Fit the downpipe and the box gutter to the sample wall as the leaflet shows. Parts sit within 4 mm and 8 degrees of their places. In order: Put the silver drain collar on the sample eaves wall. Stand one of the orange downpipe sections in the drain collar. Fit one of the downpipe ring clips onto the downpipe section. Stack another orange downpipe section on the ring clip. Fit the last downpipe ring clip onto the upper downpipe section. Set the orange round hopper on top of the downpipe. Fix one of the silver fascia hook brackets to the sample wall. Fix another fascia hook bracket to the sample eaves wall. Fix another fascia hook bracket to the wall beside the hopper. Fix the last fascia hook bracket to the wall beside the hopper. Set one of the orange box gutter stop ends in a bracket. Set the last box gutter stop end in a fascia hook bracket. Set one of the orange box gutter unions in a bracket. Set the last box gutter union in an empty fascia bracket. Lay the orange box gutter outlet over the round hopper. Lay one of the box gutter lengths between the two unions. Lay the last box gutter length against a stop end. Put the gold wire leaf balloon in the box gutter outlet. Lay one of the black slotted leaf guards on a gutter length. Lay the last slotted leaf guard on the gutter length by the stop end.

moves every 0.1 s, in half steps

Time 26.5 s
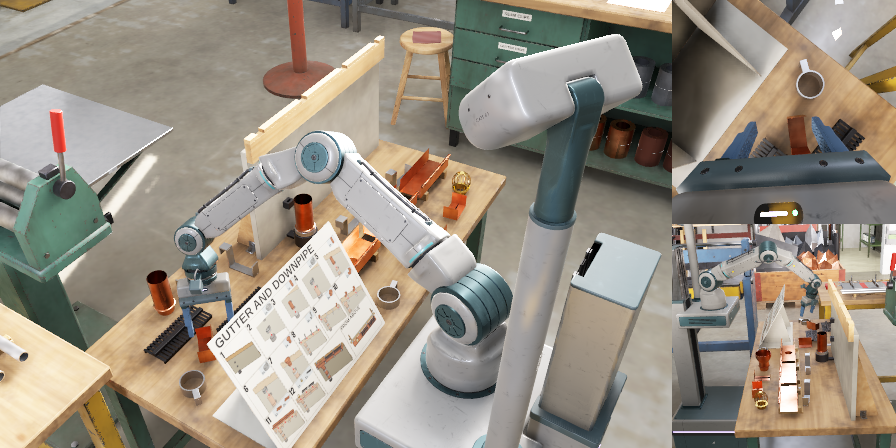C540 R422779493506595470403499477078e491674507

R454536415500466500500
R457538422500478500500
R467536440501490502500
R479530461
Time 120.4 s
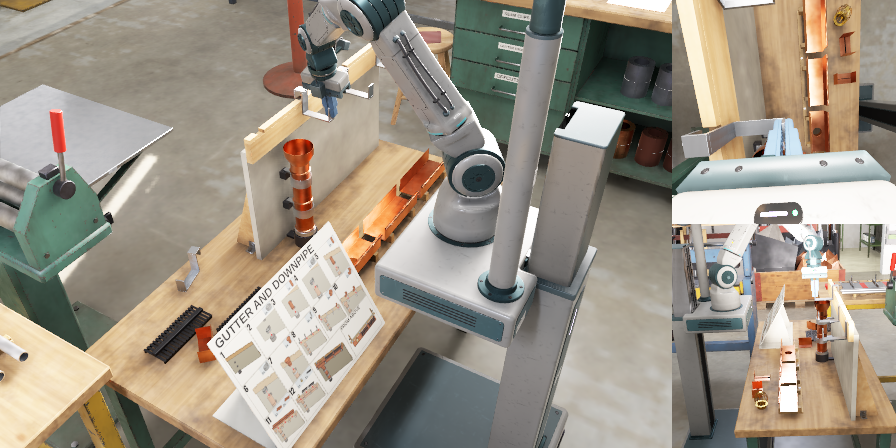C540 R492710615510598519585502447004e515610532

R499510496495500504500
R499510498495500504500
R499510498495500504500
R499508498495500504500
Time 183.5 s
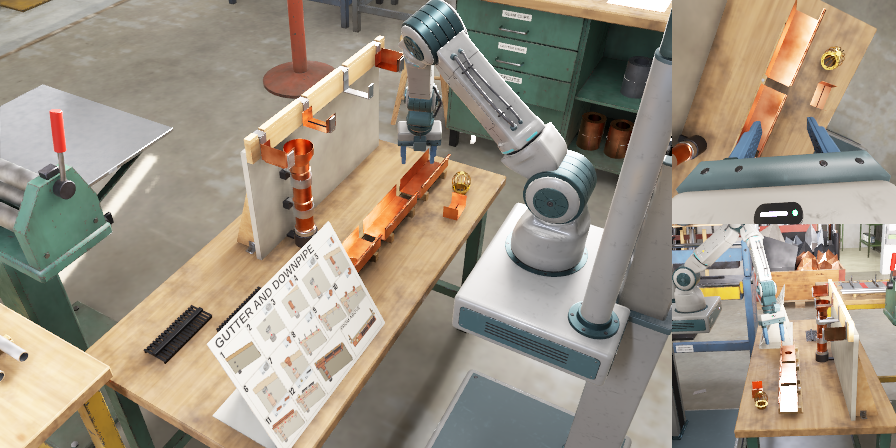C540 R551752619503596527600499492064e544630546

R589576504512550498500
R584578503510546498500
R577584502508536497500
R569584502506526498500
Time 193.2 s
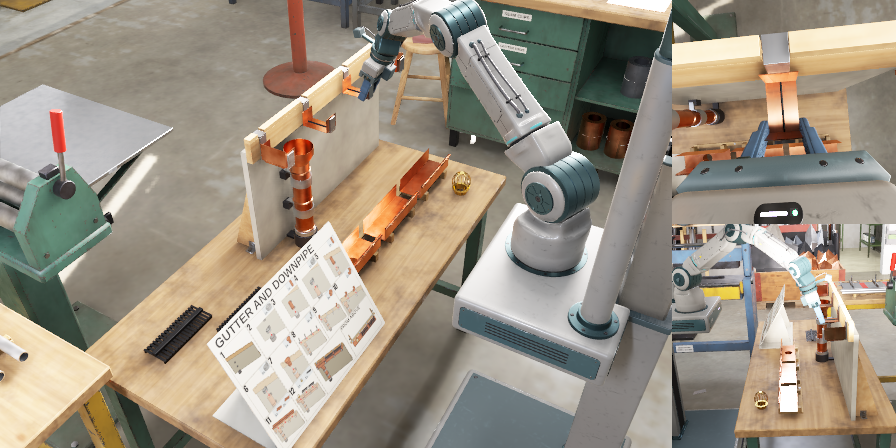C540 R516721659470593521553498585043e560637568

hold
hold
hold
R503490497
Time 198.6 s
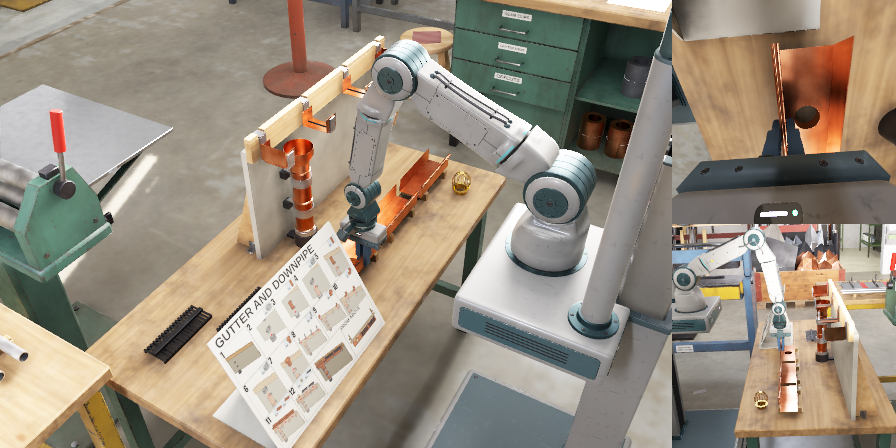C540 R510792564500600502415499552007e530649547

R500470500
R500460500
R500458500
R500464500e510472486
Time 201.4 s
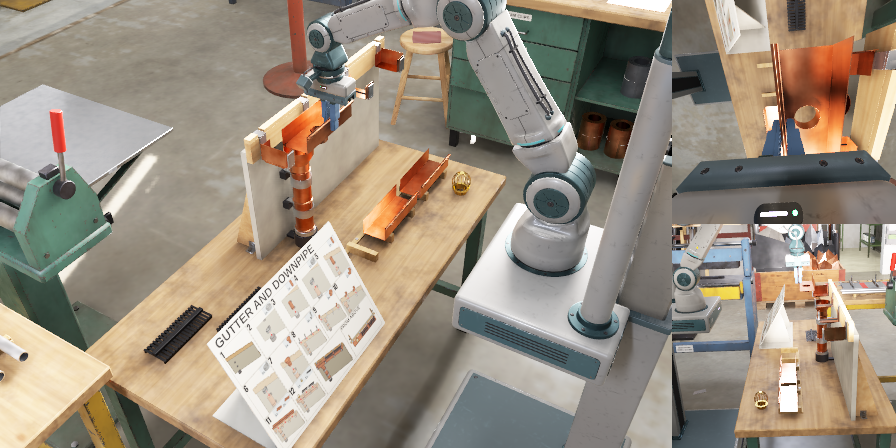C540 R493700582499600502415498553007e558611530

R432484563
R442512551
R459526532
R475526518
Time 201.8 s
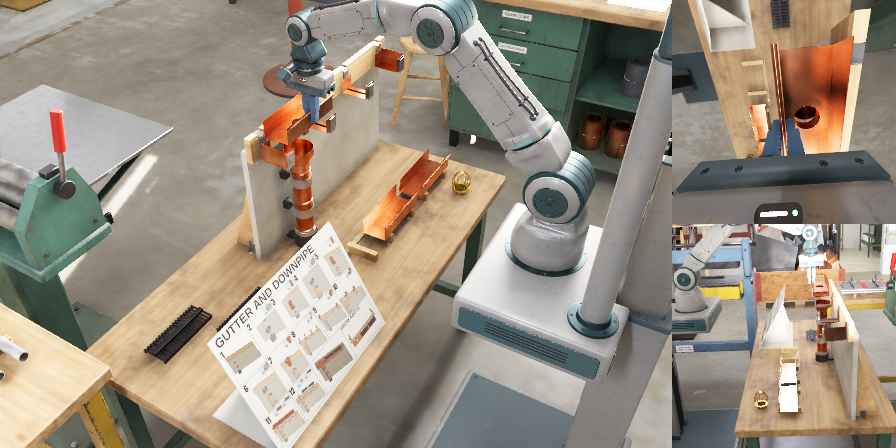C540 R481701593499600503415498552007e548621537

R489514506
hold
hold
hold
hold
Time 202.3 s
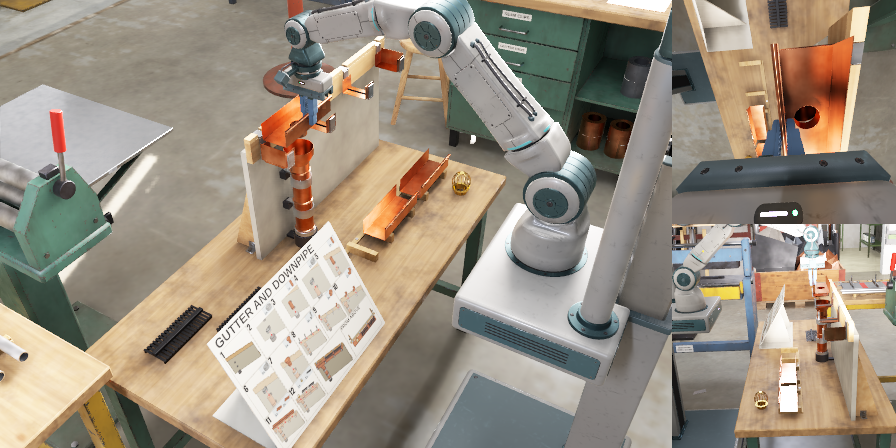C540 R480703593498600503415497552007e547623538

hold
R501500502501500502500
R499504503501500504500
R499506503502500506500
R498508501505500507500
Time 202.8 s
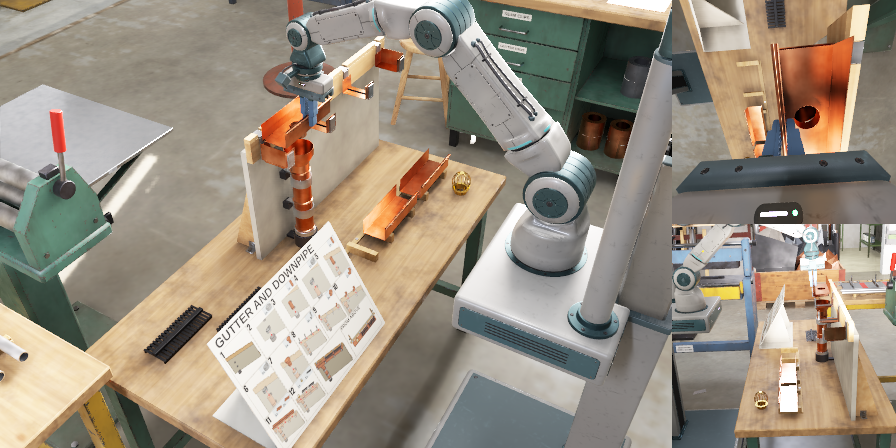C540 R480704594496600504415495552007e547622538

R498508501505500507500
R498510501503500508500
R497508503502500506500
R499506503502500506500
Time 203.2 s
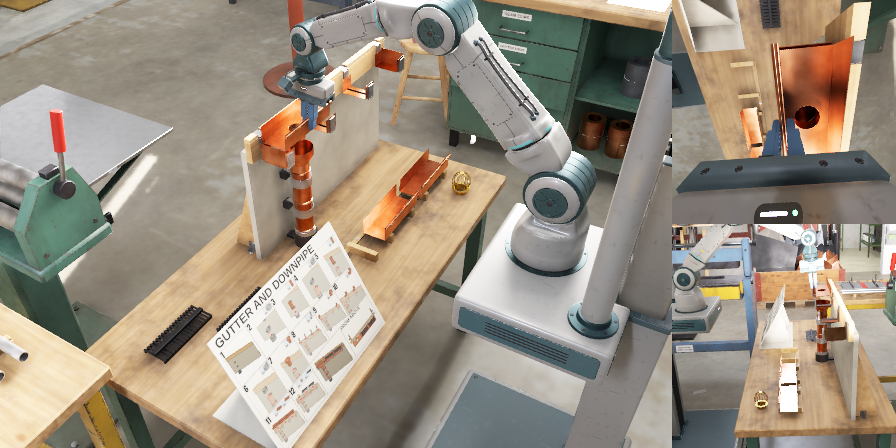C540 R479706594492600506415491552007e548621538

R500504500
R502506499
R504506499
R504504499
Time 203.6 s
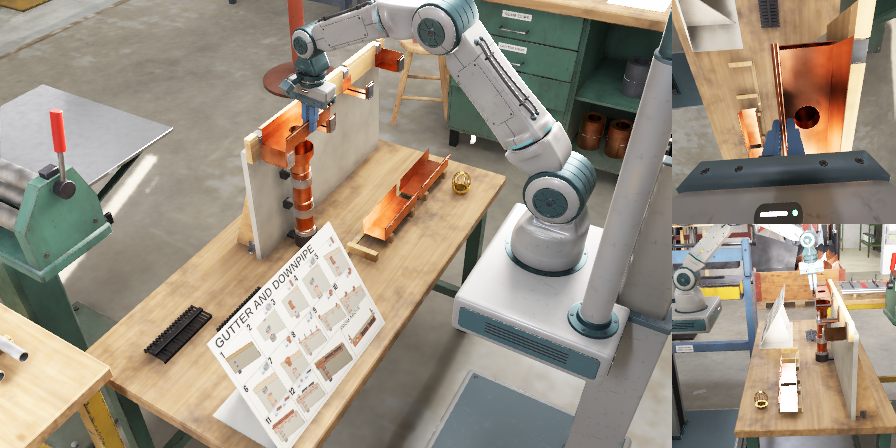C540 R479708594491599506415489552007e549621538

R502504499
R502506499499500498500
R500506500
R500504500499498496500
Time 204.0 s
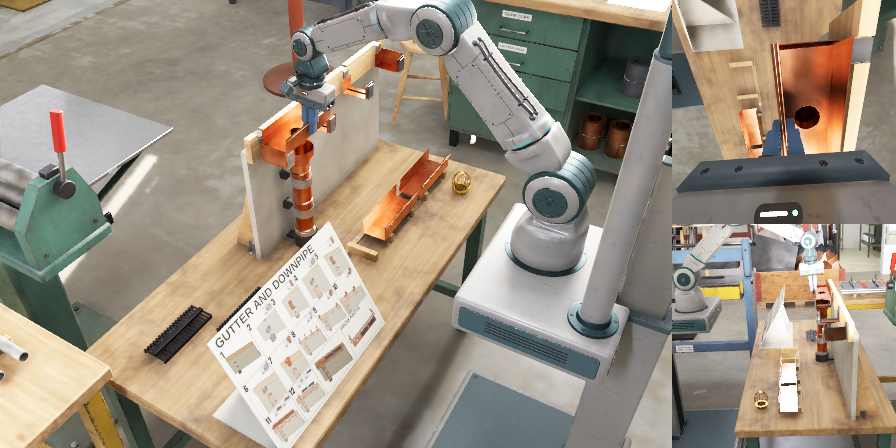C540 R479709594492600506415490552007e548622538

R500504500498498494500
R500508500495500493500
R500510500495500493500
R500506500498500494500
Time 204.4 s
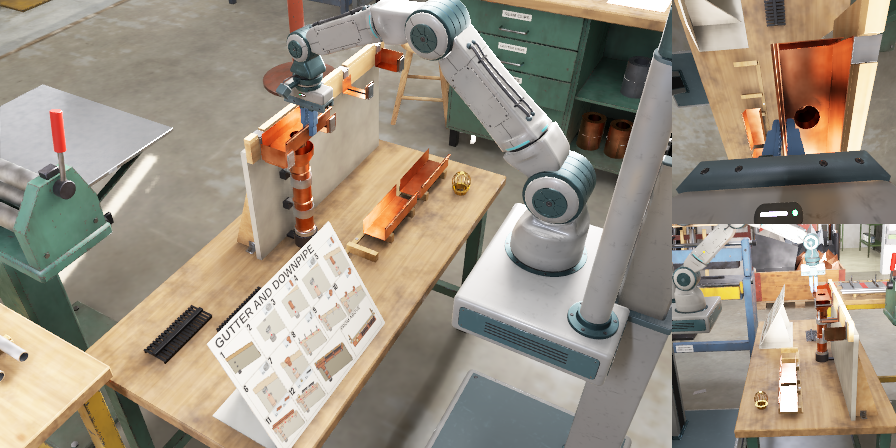C540 R479711594497600503415496552007e546624540

R500506500
R498508501
R500510500
R500508500
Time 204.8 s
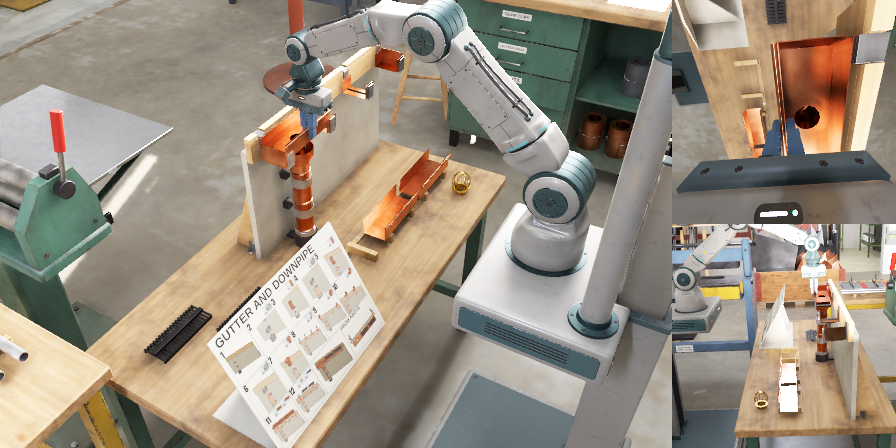C540 R479713594498600503415497552007e545626540

R500508500
R500508500
R500510500
R500508500
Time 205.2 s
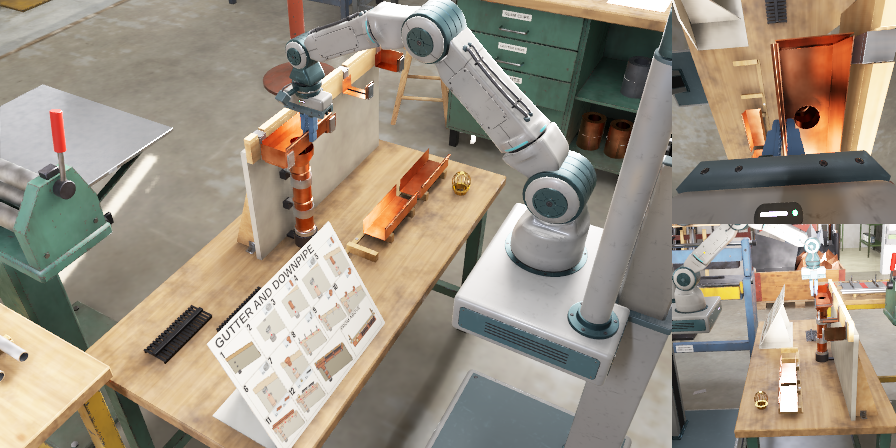C540 R479715594498600503415497552007e544626540

R500508500
R500506500
R500504500
R500500500500500500500
hold
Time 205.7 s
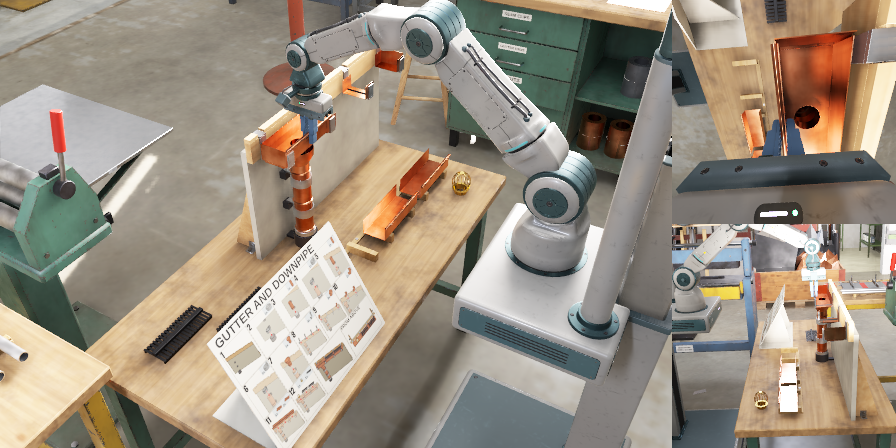C540 R479716594498600503415497552007e544627541

hold
R500502500498500501513
hold
hold
hold
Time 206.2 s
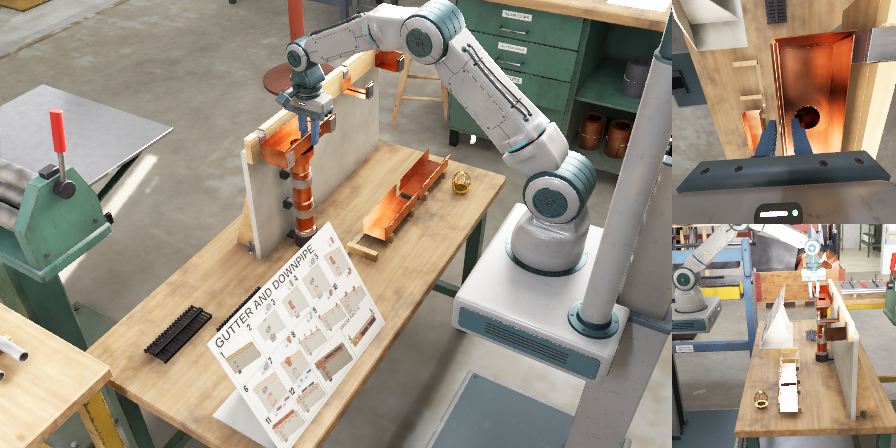C540 R479717594498600502415497552020e544627541

R502496499
R500480500502500499500
R502460499
R504438499
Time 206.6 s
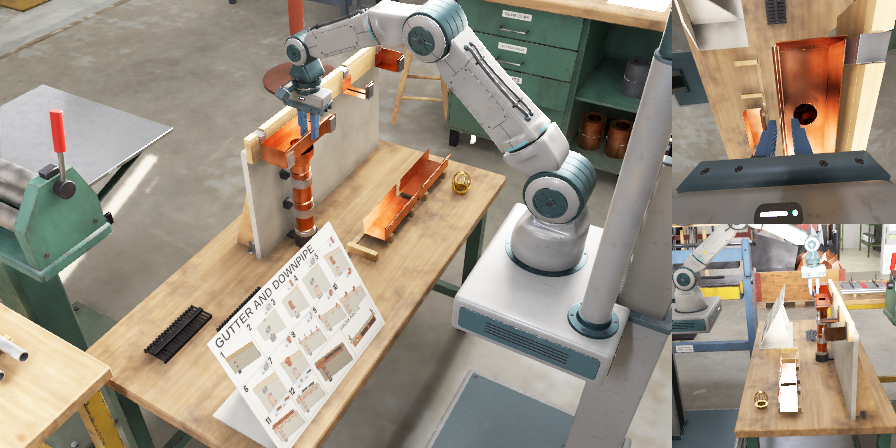C540 R479712594498600503415497552020e545626540

R515432501
R545460507
R578504510500500500510
R595544514e539468496
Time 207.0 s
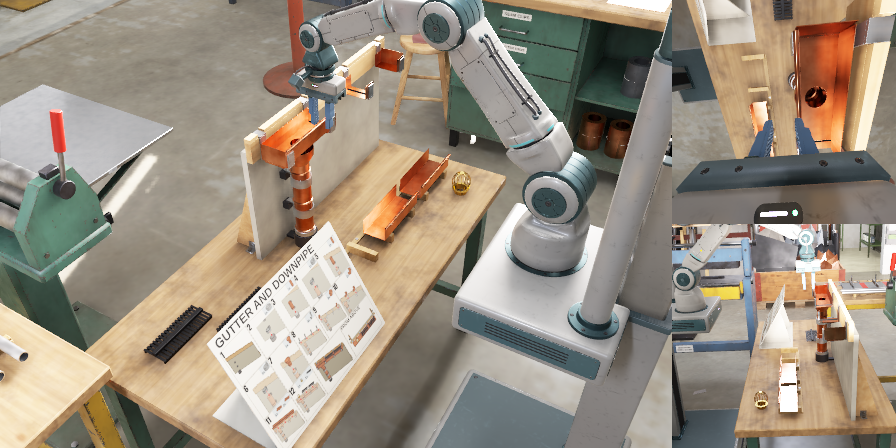C540 R490707595498600503415496552030e551620539

R594562517
R589572521499500498500
R587572523
R586572526
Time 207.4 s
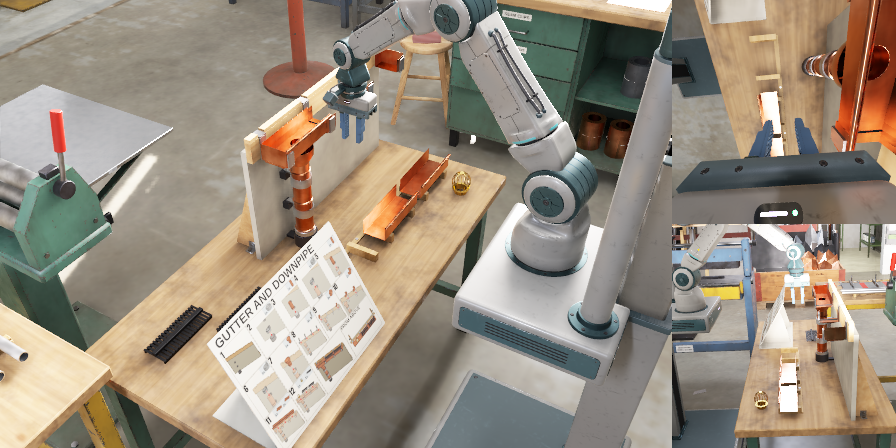C540 R505719599498600503415497552030e557617541

R582574527499500498500
R578578527
R572584527
R568590522
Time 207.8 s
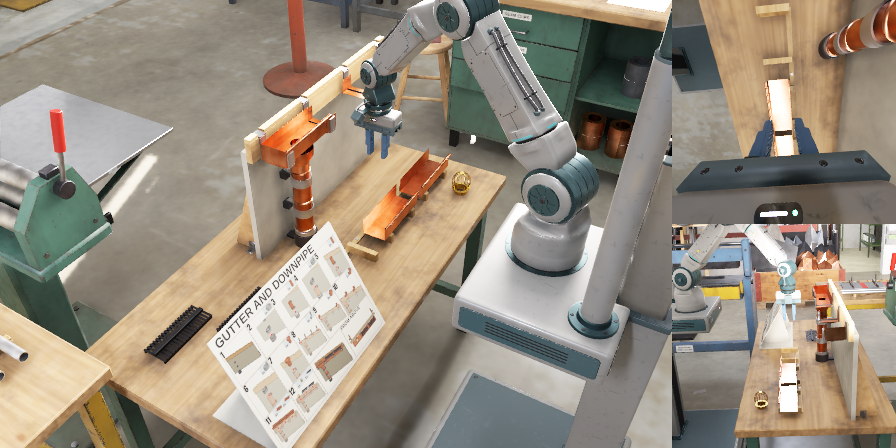C540 R521735604499600502415498552030e559619548

R561594520
R555598516497500499500e493544551
R550602516
R545604513
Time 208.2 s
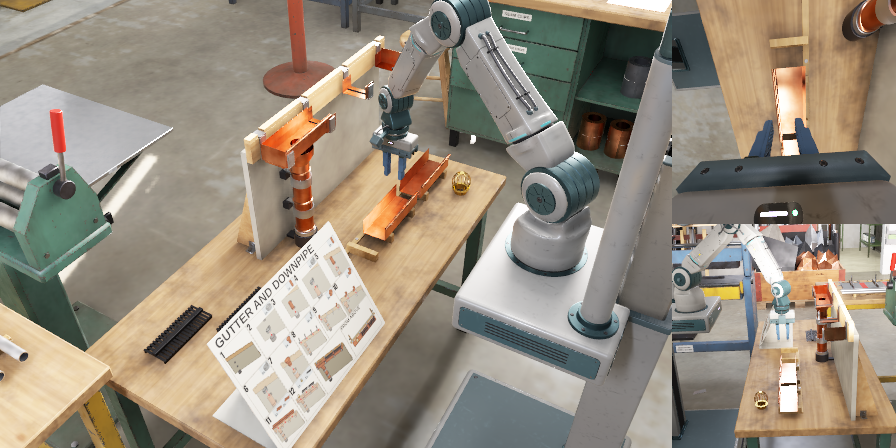C540 R534757608500600501415499552030e559628559

R538602512
R528594507
R518580504
R510560503
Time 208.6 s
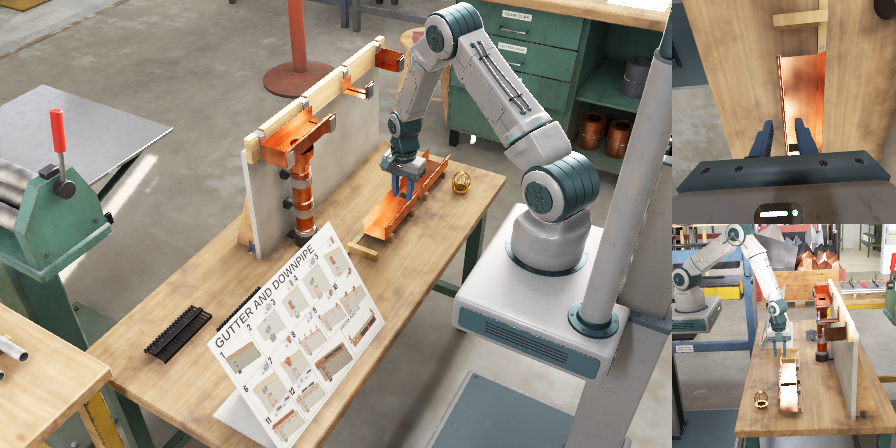C540 R539775610500600501415500552030e558640569

R505540502
R503520501
R500506500
hold
hold
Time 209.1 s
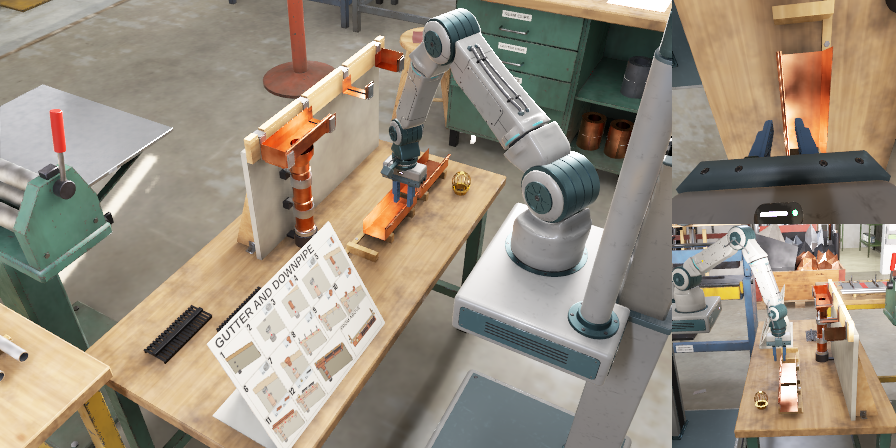C540 R539779610500600501415499552030e558644572

hold
R500510500
R500522500
R498534501500502500500
R498540501
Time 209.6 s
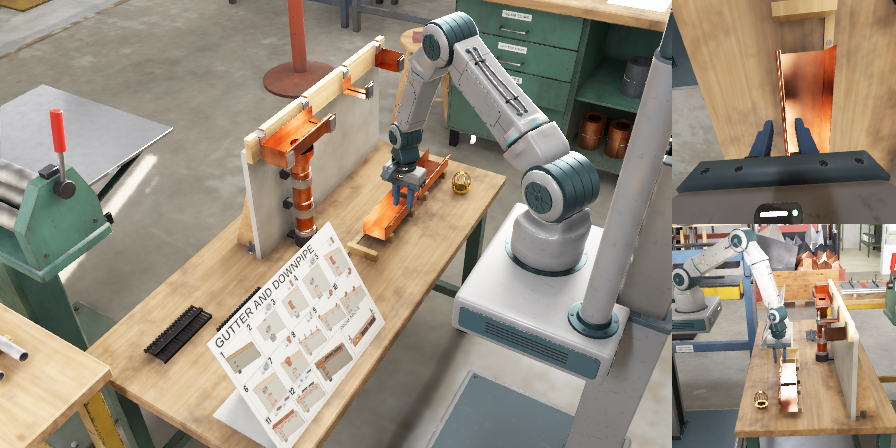C540 R539783610500600501415499552030e557647573

R500542500
R500536500503500501500
R500528500
R499520498
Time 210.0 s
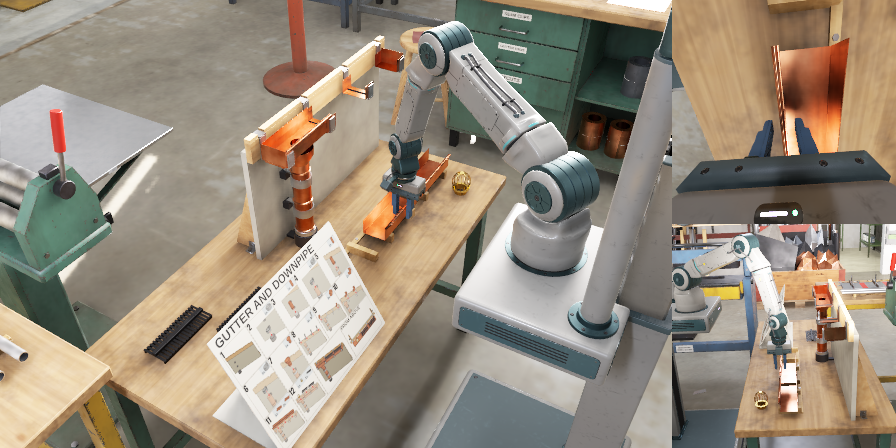C540 R539790610500600502415499553030e556652576

R500510500
hold
hold
R500500500500500500470
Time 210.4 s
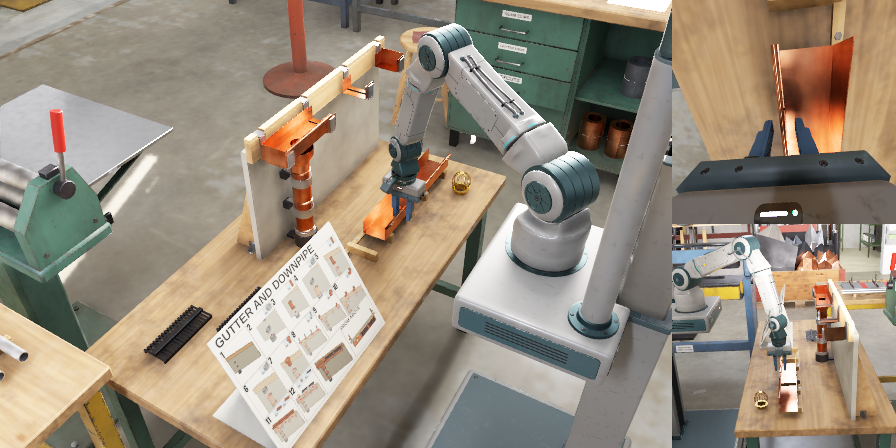C540 R539792610500600502415498553030e556653576

hold
hold
hold
R500494500
R500484500
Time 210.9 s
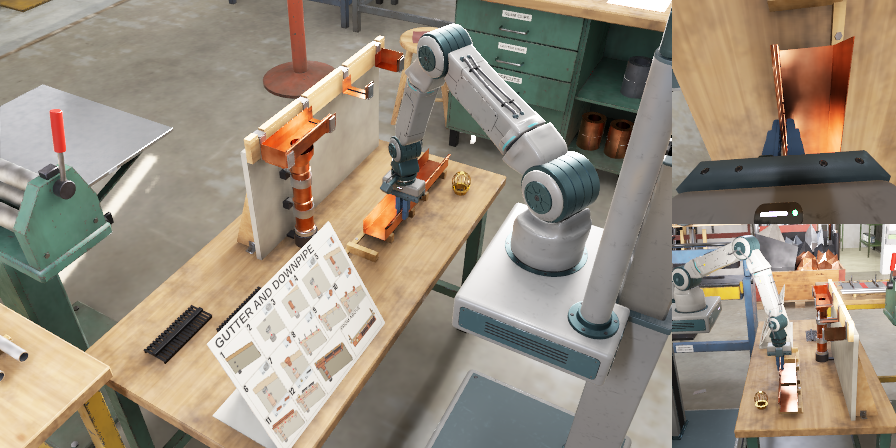C540 R539792610500600502415499553007e556653576

R500472500
R500460500e500468483
R500458500
R498464501
